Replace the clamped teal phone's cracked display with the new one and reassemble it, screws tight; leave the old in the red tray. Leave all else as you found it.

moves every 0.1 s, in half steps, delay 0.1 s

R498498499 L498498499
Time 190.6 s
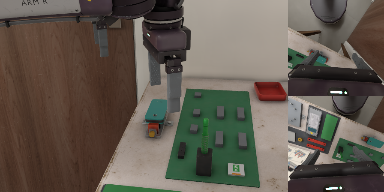C525 R506572403500600500477500597110e421525394 L468577492500600500477500597110e377527493

R497498501
R497498507501496498500
R497496516503488495500e490504493
R498496528504480491500e480506486 L497500501
R496494533503474488500e476506485
R494492532501466487500e476506485
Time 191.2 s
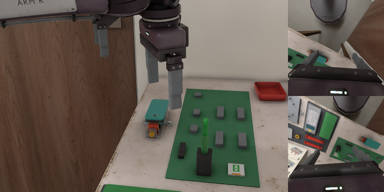C525 R506571408504600502467499594110e416526392 L468577492500600500477500597110e377527493

R495490531501460487500e477506487
R494490532501458487500e477504487
R491490533500458485500e475504486
R487490532499458484500e477502487
R487490527498462486500e479502488
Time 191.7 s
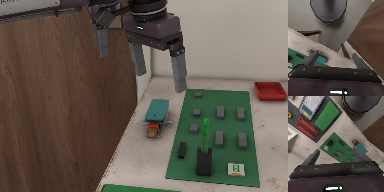C525 R504569417516599507434505575110e409527388 L468577492500600500477500597110e377527493

R487490523499468488500e483502490
R489492519500476491500e487502494
R492496512500486496500
R496498505499494497500
hold
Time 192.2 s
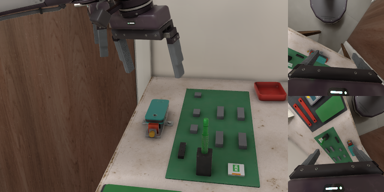C525 R502567422522597510419512558110e406527386 L468577492500600500477500597110e377527493

L498498499
R498498499
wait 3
R496498500
hold
hold
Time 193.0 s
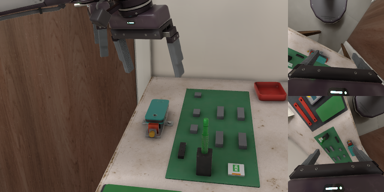C525 R502567422522597510419512558110e405527386 L468577492500600500477500597110e377527493

R496498498501500503460 L496500498500504500460
R485500495504500515460 L490502489500520500460
R471504491503500526460 L482506476500540500460
R458504485494498526500 L473514459498560499460
R453504478485498517460 L462520445500572500473
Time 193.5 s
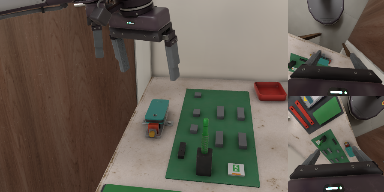C525 R497568421509599511418501558094e406527392 L465578489500600500499500600082e374527492

R458504476483500512460 L454522432501576498500
R469502481487500509460e505502471 L449524425500578500500
R485500491493498506472 L447524424500580500500
R495500497 L452524429498578499500
L458522438497578501500
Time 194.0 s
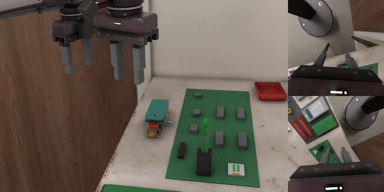C525 R490569416500600500417500556030e405527387 L453584469500600500567499574062e366527496

L463518447499576502500
L473512459500564500500
L480508471500548500500
L487504485500526500500
L495502496498508499500
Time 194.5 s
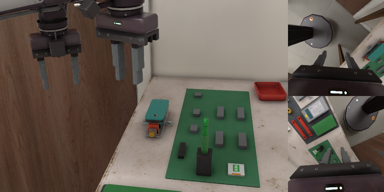C525 R490569416500600500417500556030e405527387 L445589458500600500597500524062e367526498

hold
hold
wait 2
L497498501
L496498500
hold
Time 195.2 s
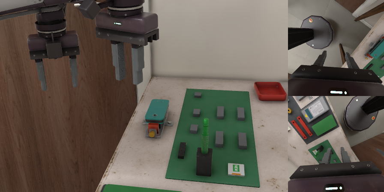C525 R490569416500600500417500556030e405527387 L445589458500600499597500523062e366526498

hold
hold
B502502498
B509507491
B518514480
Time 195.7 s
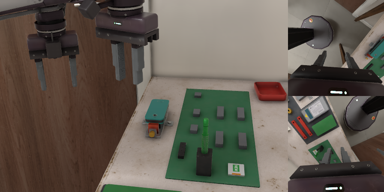C525 R490569416500600501418500557030e406527388 L446589458500600500598500522062e368526500

B527521470
B536527462
B543532455
B548535450
R500500500 B550537447
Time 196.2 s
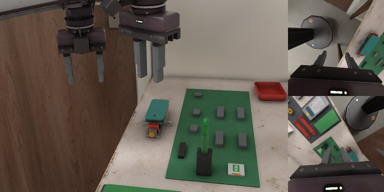C525 R504569418500600500428500569030e416527402 L466589466500600499600500507062e395526519

B551538445
B551537446
B549535449
B544532453
B537528459
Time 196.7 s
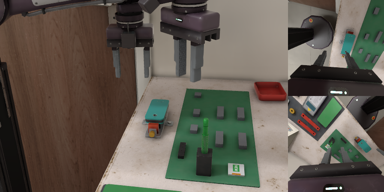C525 R522569417500600500443500582030e431527419 L494589472500600499599500487062e435526537

B530523467
B521516477
B512509487
hold
hold
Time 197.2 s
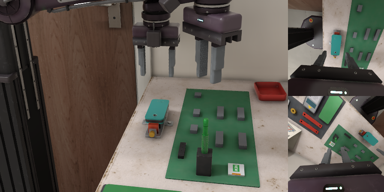C525 R528569415500600500450500586030e438527424 L505589472500600499598500479062e451526542

hold
hold
hold
L504500502
hold
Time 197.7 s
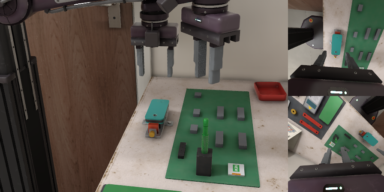C525 R527569415500600500449500586030e438527424 L504589471500600500598500480062e450526542

hold
hold
R498502500 L498502500
R500514500e504514500 L500514500e502516496
R500530500e504532500 L500530502e500534498
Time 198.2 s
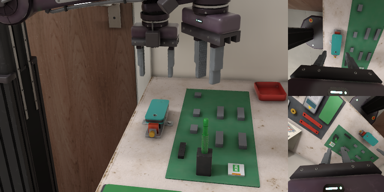C525 R527570415500600500449500586030e438528424 L504590471500600500598500480062e451528542

R498542502e502542500 L498542502e500542498
R498546502e500542500 L498546500e504542500
R498544500e502540498 L498544500e504540500
R498532500e504540500 L498534502e498540498
R498516502e504530500 L498518502e496530494
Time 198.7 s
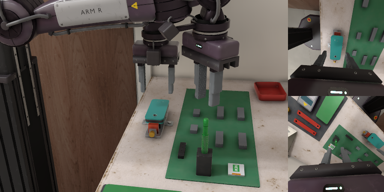C525 R527582415500600500449500586030e438540424 L504602472500600500598500480062e451539542

L498504500e498512496
R498498500
hold
hold
hold
hold
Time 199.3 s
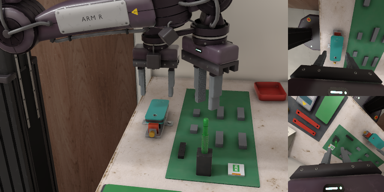C525 R527583415500600500449500586030e438541424 L504603471500600500598500480062e450540542

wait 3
R498522502 L498516500
R496548502 L498534500
R496572500 L500540500
R498584500 L500536500
R498580500 L498528498
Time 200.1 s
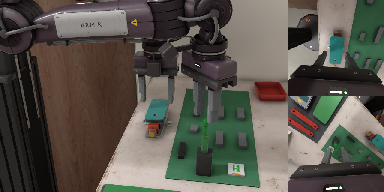C525 R527595415500600500449499586030e437541423 L505610471500600500598500479062e455540543

R498564502 L500518500
R498544502
R498528502498500498470 L496502500500500500479
R500514500
R498504500500500500500 L498498500
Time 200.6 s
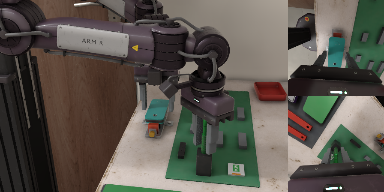C525 R527609415500600500449500586030e437541421 L504613471500600500598500480062e456540544

hold
hold
hold
hold
hold
R498482500 L500492502500500498490
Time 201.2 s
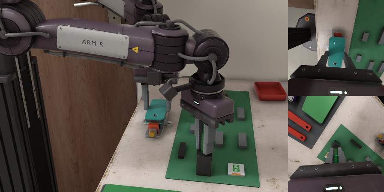C525 R527609415500600500449500586013e438541421 L504613471500600500598500480049e456540543

R498462502 L502482502
R494432504 L518468502
R484412508 L540460504
R446430524 L574478508
R404462542 L608490510
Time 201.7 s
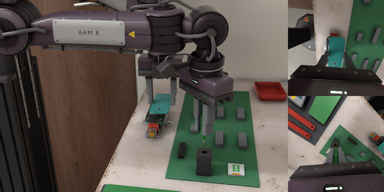C525 R524594416501600500449501586013e431541423 L511607471500600500598500479048e456541539

R388486548 L622496510
R392498548 L626498510
R412514540 L622502512
R436528530 L612508510
R466536516 L586528506
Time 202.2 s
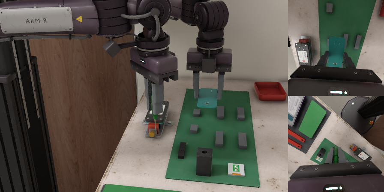C525 R498593428500600500449500586013e407536420 L544608474500600500598500480048e478538526

R488534506 L554546506
R496520502 L524550506
L504542504
L496530502
R498498500 L498516502
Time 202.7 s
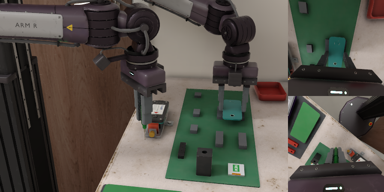C525 R496599430500600500449500586013e406535419 L555619475500600500598500480048e488535525

L498506502
hold
hold
hold
R498498502500528500500 L498500500500500500514
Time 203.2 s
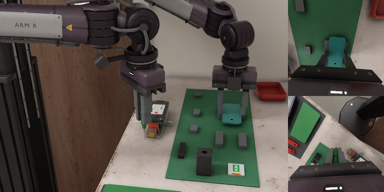C525 R496599429500600500449500586013e406535419 L555620475500600500598500480048e488535525

R498498502500558500500
R498500500500582500500
R500500500500600500500
R498498502500606500500
R498498502500606500500 L498496502
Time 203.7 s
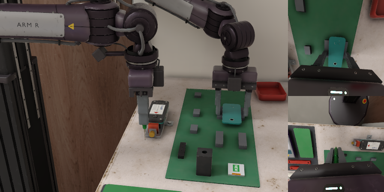C525 R496599430500600500527500596013e407536417 L555620475500600500598500480062e488535525

R498498500500608500500 L498484502
R498498500500608500500 L496466500
R498498500498608500500 L476444498
R498500500498608500500 L450430496500500500480
R498498502500608500500 L410450494
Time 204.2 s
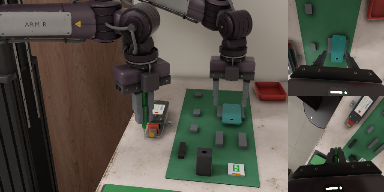C525 R496599429500600500596500527013e410537415 L550609474500600500598500480062e480538526

R498498502500608500500 L378480492
R498498502500608500500 L364496492
R498500500500606500500 L366500490
R500500500500606500500 L378500490
R500498502500604500500e516504496 L396502492
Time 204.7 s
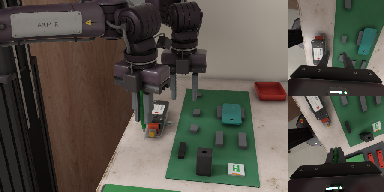C525 R495599430500600500572500431013e417539414 L516607472501600500598499480042e458541538

R500498500500590500500e504500498 L426508494
R498500500500570500500 L452512496
R498500500500538500500 L476508498
R500498502500512500500 L492502500
hold
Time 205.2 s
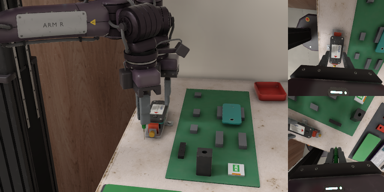C525 R496598430500600500527500404013e418539414 L504609471500600500598500480042e454540543

hold
L500512500
L500524500
R498500500 L500522502
L498516502500500500485
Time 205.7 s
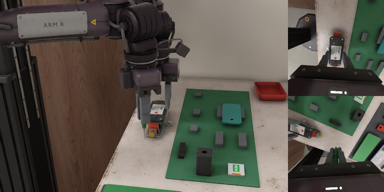C525 R496598430500600500528500404013e418539414 L505612471500600500598500480042e456540543

hold
L498502500
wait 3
L498502500500500500492
hold
hold
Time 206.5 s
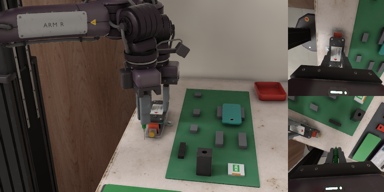C525 R496599430500600500528500404013e418539414 L504613471500600500598500480033e457540544

L498496500
L500486502
L508472504
L524464508
L556474520
L586486532
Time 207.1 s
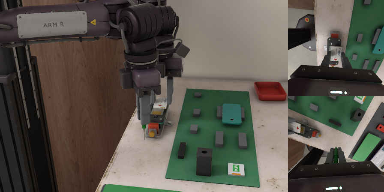C525 R495598430500600500528500404013e418539414 L511607473500600500598500480033e455541540

L598500536
L590512534
L566530524
L536544514
L514546508
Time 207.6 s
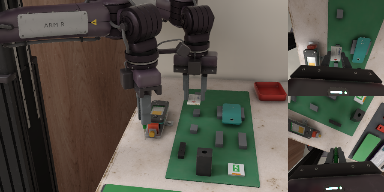C525 R496599430500600500528500404013e418539414 L532613480499600500598501480033e466541536

L502538504
L498524500
L498514500
hold
hold
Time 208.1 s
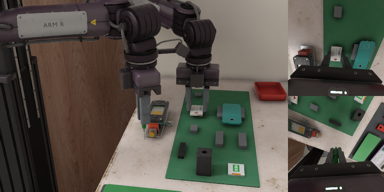C525 R496599430500600500528500404013e418539414 L532620481500600500598500480033e469540537

R500498510e500500494 L498500500500500500510
R500498524e506500490 L500500500500500500509
R502498548e516502488
R504498572e528504488
R502500586e540504494
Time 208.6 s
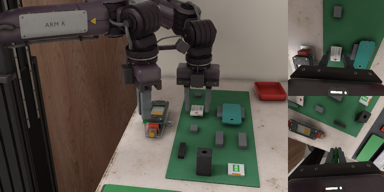C525 R497598440500600500528500404013e421539411 L532620481500600500598500480042e469541537

R502498588e548506504 L498494502
R502498578e544506510 L496482502
R502500562e534504516 L500468502
R500506542e516502524 L514446518
R500510524e500502528 L530434538
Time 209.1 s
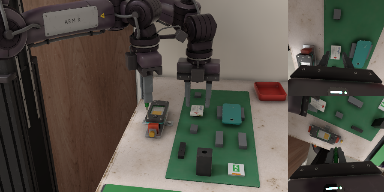C525 R498599458500600500528500404013e431541414 L534613482500600500598500480042e466541536

R498510512e492500522 L554454570
R498508504e492498516 L574482592
Re496498508 L576498594
L566502582
L548510560
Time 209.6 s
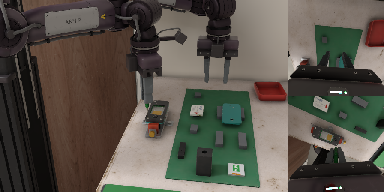C525 R498601460500600500528500404013e430541417 L552607504500600500598500480042e472540534

L528516534
R498502498 L510510516
hold
L498498500
hold
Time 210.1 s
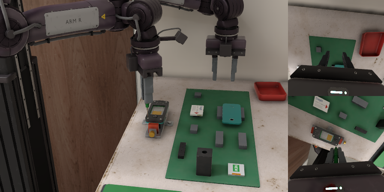C525 R498601460500600500528500404013e430541417 L556610509500600500598500480042e476539537

hold
R498496498
R498492498
R498498498
R498504498
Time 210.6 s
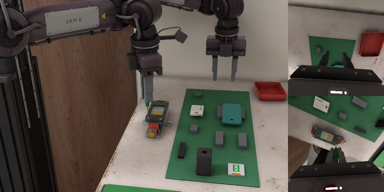C525 R498600460500600500528500404013e430541416 L556610509500600500598500480042e476539537

R498504500
hold
hold
R498500498500450500500
R498502498500400500500
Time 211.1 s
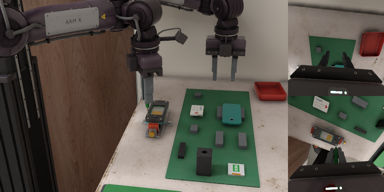C525 R498601460500600500542500409013e429541416 L556610509500600500598500480042e476539537

R498502498500384498500
R496502498500382498500
R496506498500382500500
R496508498500382500500
R496510498500382500500
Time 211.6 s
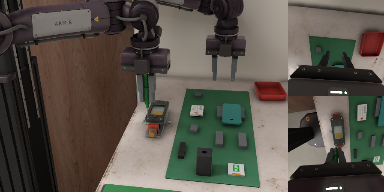C525 R498601460500600500600500497013e423540414 L555610509500600500598500480042e476539537

R496510498500382500500
R496510498500380500500
R496510498500380500500
R496510498500382500500
R496510498500382500500
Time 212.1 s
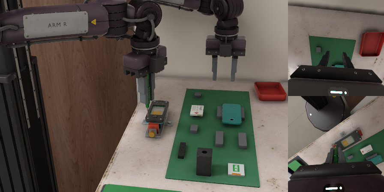C525 R498601460500600501546499589013e420539413 L556610509500600500598500480042e476539537

R496508498498380500500
R496506498498382500500
R496506498500382500500
R496504498500382500500
R496504498500380500500
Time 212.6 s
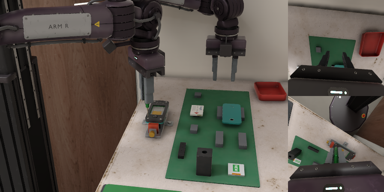C525 R498601460500600500439500580013e420540414 L556610509500600500598500480042e476539537

R498504498500380502500
R498504498498382500500
R496504498498382500500
R498504498500382500500e530504514
R498504498500382500500
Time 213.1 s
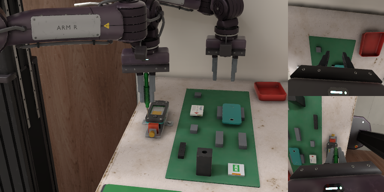C525 R498601459500600500402500479013e425540418 L556610509500600500598500480042e476539537

R498504498500382500500
R498504498498380500500e516502504
R498504498498382500500e506502498
R496504498500382500500e504500492
R496504498500382500500e504500492
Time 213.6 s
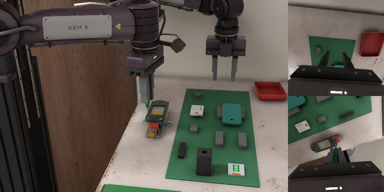C525 R498601460500600500476500403013e428541420 L556610509500600500598500480042e476539537

R498504498500380500500e504500494
R498504498500380500500e504500498
R496504498498382500500e506500496
R496504498498382500500e508502496
R498504498500392500500
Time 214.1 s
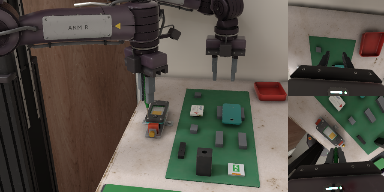C525 R498601460501600500577499436013e428541419 L556610509500600500598500480042e476539537

R498500498500448502500e504500510
R498496500500514502500
R500496500498568500500
R500496498498604498500
R498498498500616498500
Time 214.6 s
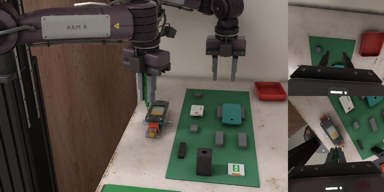C525 R498600460500600499562500421013e426541420 L556610509500600500598500480042e476539537

R498498498500618498500
R498500498500618500500
R498500500500616500500
R498498500500616498500
R498498500500618498500
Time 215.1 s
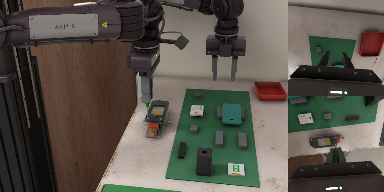C525 R498600459500600500456500410013e421540416 L556610509500600500598500480042e476539537

R498500498500618500500
R498500498500618500500
R498498500500616500500
R498498500500616500500
R498500500500616500500
